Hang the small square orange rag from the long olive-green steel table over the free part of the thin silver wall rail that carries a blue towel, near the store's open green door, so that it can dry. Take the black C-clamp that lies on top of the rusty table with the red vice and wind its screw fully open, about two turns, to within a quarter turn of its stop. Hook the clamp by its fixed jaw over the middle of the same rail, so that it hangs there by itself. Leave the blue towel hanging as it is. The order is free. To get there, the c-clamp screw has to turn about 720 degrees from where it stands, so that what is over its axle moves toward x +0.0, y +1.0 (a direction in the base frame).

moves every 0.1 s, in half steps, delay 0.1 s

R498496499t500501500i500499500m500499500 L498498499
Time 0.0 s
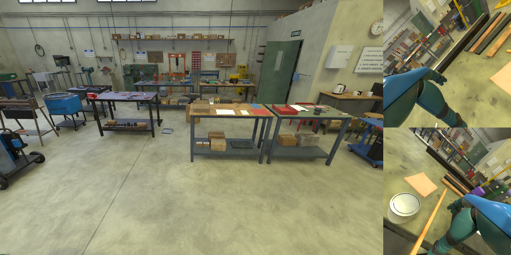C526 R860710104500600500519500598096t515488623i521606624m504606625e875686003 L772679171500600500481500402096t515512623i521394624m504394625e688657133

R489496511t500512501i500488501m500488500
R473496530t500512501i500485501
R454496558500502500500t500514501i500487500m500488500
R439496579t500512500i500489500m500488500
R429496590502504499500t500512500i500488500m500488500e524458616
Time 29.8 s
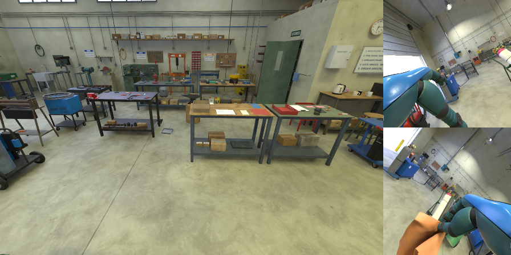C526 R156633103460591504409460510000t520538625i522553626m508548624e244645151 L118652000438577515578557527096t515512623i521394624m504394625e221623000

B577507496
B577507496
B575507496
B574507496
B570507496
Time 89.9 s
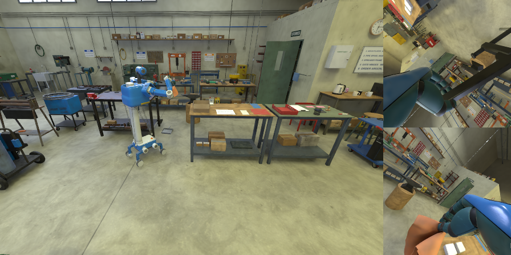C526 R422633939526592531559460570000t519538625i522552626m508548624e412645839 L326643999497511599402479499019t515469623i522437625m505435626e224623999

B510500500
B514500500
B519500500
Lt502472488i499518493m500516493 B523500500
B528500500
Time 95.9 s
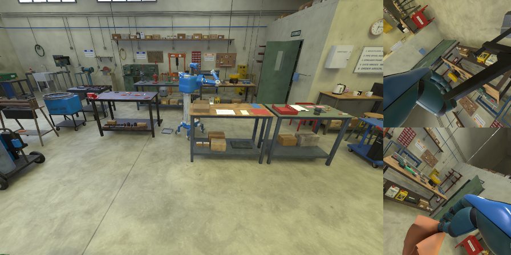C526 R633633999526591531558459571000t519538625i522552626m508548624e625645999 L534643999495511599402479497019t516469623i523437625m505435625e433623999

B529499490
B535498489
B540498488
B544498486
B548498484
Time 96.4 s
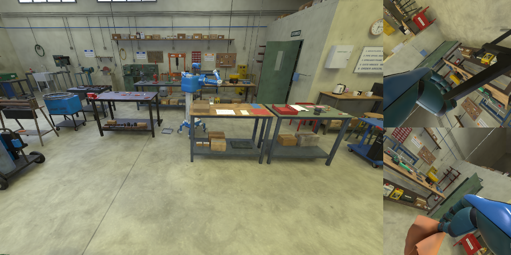C526 R650633999527591530561460568000t519538625i522552626m508548624e638645999 L556643999499511599402479502019t516469623i523437625m505435625e454623999

B553498483
B558497481
B561497480
B564497479
B568497478
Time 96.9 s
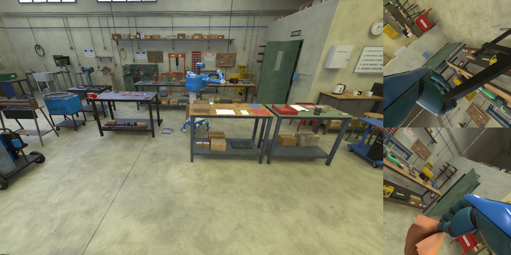C526 R673633999528592528565460565000t519538625i522552626m508548624e653645999 L585643999505511599403479507019t516469623i523437625m505435625e478623999

B571497477
B573496477
B574496476
B576496476
B578496475
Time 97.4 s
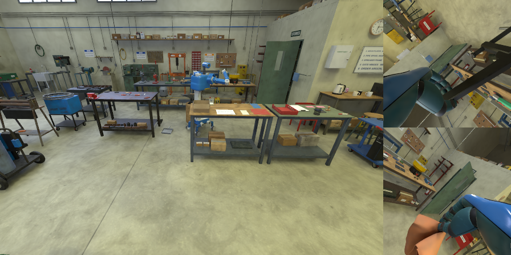C526 R710633999531592526570460558000t519538625i522552626m508548624e683645999 L632643999514511598404479516019t516469623i523437625m505435625e528623999

B578496475
B579496474
B581496474
B579496475
L498488492 B578496475
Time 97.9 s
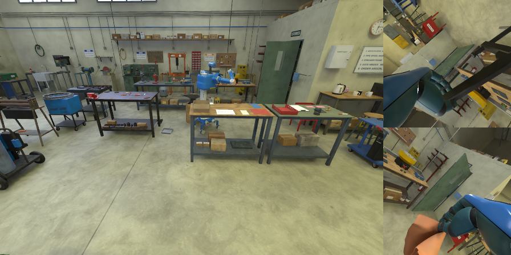C526 R743633999533592523575460553000t519538625i522552626m508548624e705645999 L675644999522511597405479524019t516469623i523437625m505435625e565623999

B577496475
B575496476
B574496476
B572496476
B568496478
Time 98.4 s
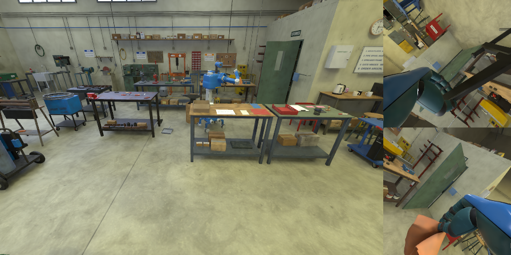C526 R783633999535592520580460545000t519538625i522552626m508548624e739645999 L727643999531511594408479533019t516469623i523437625m505435625e621623999

B566496479
B562497480
B560497481
B556498482
B551498483
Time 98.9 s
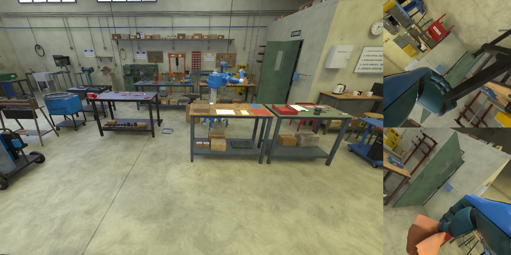C526 R812633999536592517583460539000t519538625i522552626m508548624e762645999 L765643999538511592411479539019t516469623i523437625m505435625e661623999

B546498485
B541498487
B538498488
B532499489
B526499491
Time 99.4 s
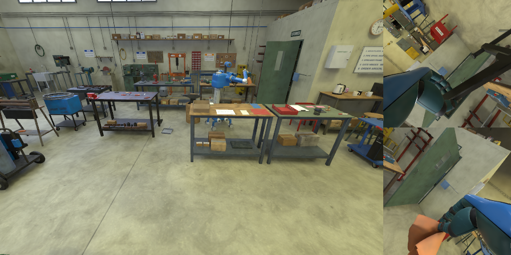C526 R832633999537592516584460535000t519538625i522552626m508548624e777645999 L791643999542511590413479544019t516469623i523437625m505435625e687623999

B521499493
B516499495
B510500497
hold
B503501499
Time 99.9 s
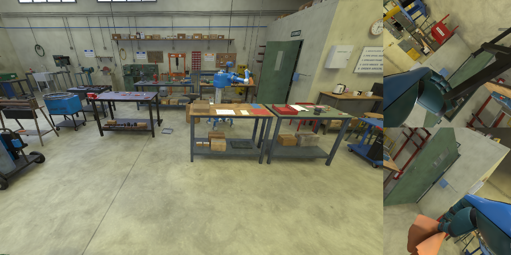C526 R839633999537592515585460534000t519538625i522552626m508548624e782645999 L800643999544511589413479545018t517469623i523437625m505435625e696623999

B506502499
B512503499
B518505498
B523506498
B528508497
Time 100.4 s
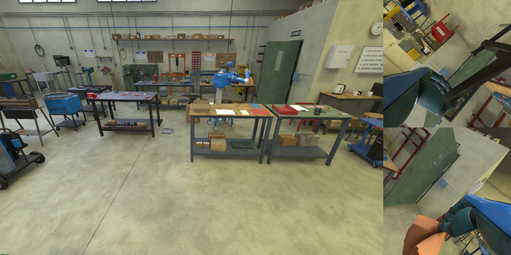C526 R842633999538591515585460534000t519538625i522552626m508548624e786645999 L804643999544511589414479546019t516469623i523437625m505435625e701623999

B533509496
Lt502472488i497519492m500516493 B539511495
B543512495
B548513495
B552514494
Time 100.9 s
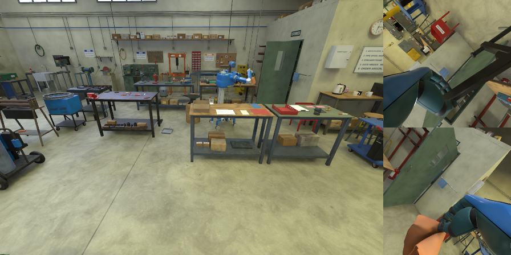C526 R859633999538591514586460532000t519538625i522552626m508548624e800645999 L823643999546511588414479547019t517470623i521437625m505435625e718623999

Li499518493m500515493 B555515494
B558516494
B562517493
Lt499471488 B566518492
B569519492
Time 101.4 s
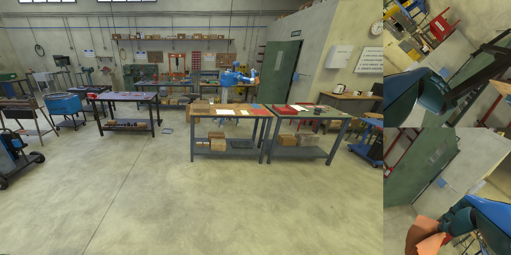C526 R888633999538591513586460530000t519538625i522552626m508548624e829645999 L856643999548511587415479549019t518470623i519437625m506436625e754623999

B570519492
B572520492
B575520492
B575520491
B576520491
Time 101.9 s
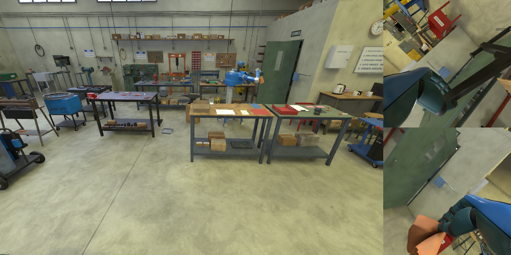C526 R921633999538592512587460528000t519538625i522552626m508548624e860645999 L893643999550511586417479552019t518470623i519437625m506436625e792623999

B577521491
Lt498471488m499514494 B576521492
B577521491
B574520491
B574520492
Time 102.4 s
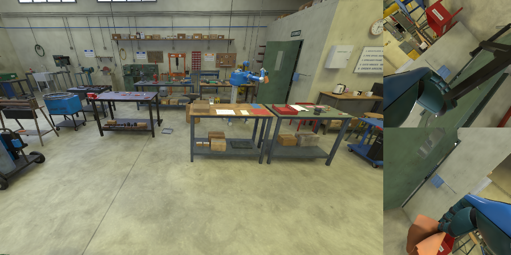C526 R957633999539592511588460525000t519538625i522552626m508548624e892645999 L933643999553511584419479554019t517470623i519437625m505435625e832623999

B572520492
B571519492
B568518492
B566518493
B562517493
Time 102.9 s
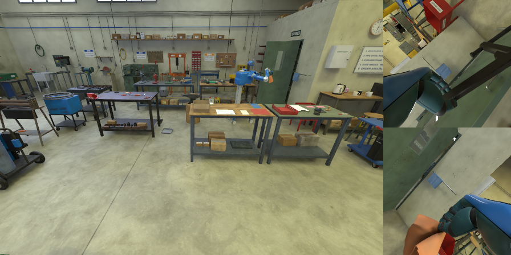C526 R989633999539592510589460522000t519538625i522552626m508548624e922645999 L969644999555511583420479556019t517469623i519437625m505435625e869623999

Lt497472488m500515494 B559516493
B555515494
B551514494
B547513495
B542512495
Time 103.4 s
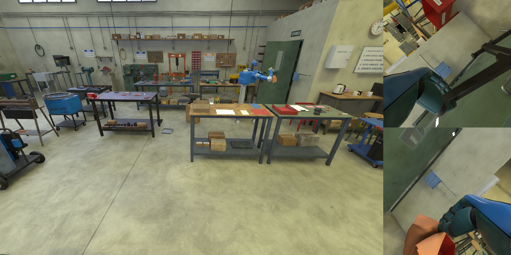C526 R999633999539592509589460520000t519538625i522552626m508548624e946645999 L997644999557511581421479558019t515469623i519437625m506435625e898623999

B537511496
B533509496
B528507497
B522506497
B517505498
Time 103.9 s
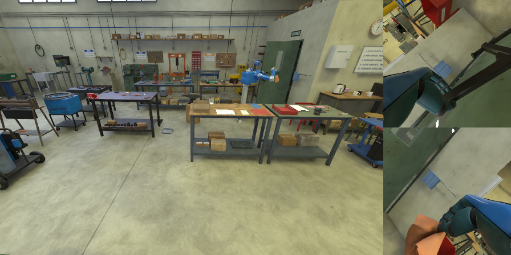C526 R999633999539592508590460519000t519538625i522552626m508548624e958645999 L999644999558511581422479559019t515469623i519437625m506435625e913623999

B511503499
B506502500
hold
hold
hold
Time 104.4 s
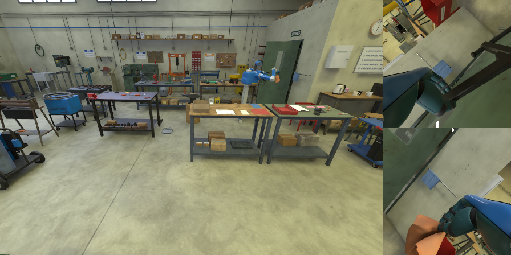C526 R999633999539592508590460519000t519538625i522552626m508548624e962645999 L999643999558511580422479559018t514469623i519437625m506435625e919623999

hold
hold
L496492495
hold
L493490496
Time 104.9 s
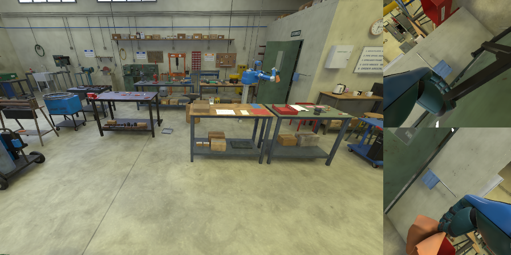C526 R999633999539592508590460519000t519538625i522552626m508548624e963645999 L999644999558511580422479559018t514469623i519437625m506435625e919623999

hold
hold
hold
hold
Lt501472488m499516492
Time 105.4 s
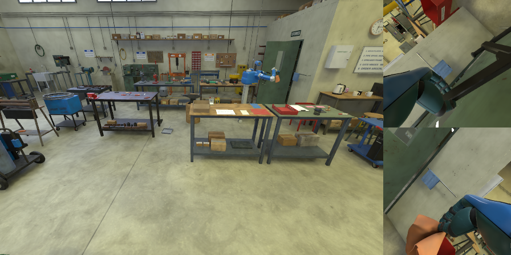C526 R999633999539592508590460519000t519538625i522552626m508548624e963645999 L999644999558511580422479559018t514469623i519437625m506435625e919623999

hold
hold
hold
hold
hold
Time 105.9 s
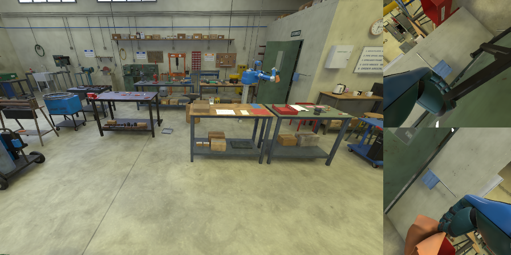C526 R999633999539592508590460519000t519538625i522552626m508548624e963645999 L999644999558511580422479559018t515469623i519437625m505436625e919623999

hold
hold
hold
hold
hold
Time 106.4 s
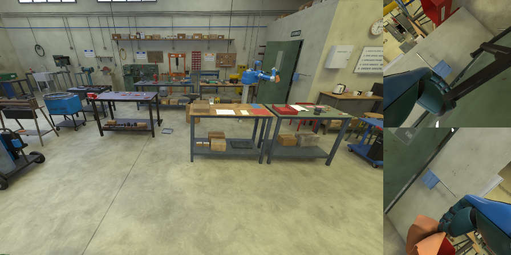C526 R999633999539592508590460519000t519538625i522552626m508548624e963645999 L999643999558511580422479559018t515469623i519437625m505436625e919623999

hold
hold
hold
hold
hold
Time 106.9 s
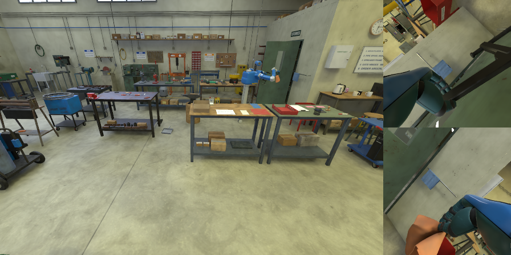C526 R999633999539592508590460519000t519538625i522552626m508548624e963645999 L999644999558511580422479559018t515469623i519437625m505436625e919623999

hold
hold
hold
hold
hold
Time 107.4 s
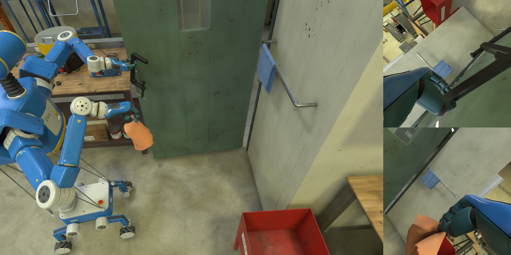C546 R433675435538592512587460528000t519538625i522552626m508548624e371688354 L403686570550511586417479551018t515469623i519437625m505436625e302665599

B501500500
B505499500
B511497499
B519495498
L503492493500500500500i501517494m500515493 B527493497
B534491496
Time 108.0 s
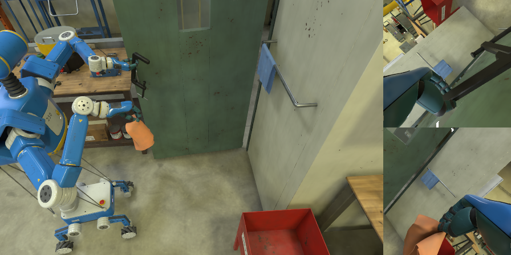C546 R437675434539591512587459528000t519538625i522552626m508548624e378688354 L408685570550511586417479551019t515469623i519437625m505435625e310665599

B541489496
B547488496
B553487495
B557485494
B562484494
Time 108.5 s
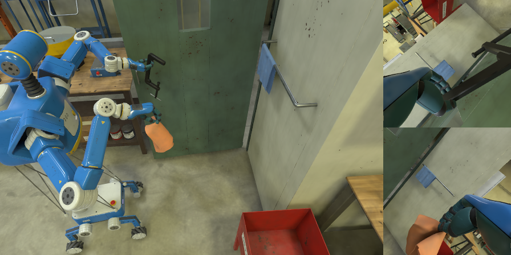C546 R461675431539592512588460526000t519538625i522552626m508548624e402688351 L435686567552511585418479553019t515469623i521437625m505435625e338665598

B566483493
B570482493
B571481493
B573481493
B574481492
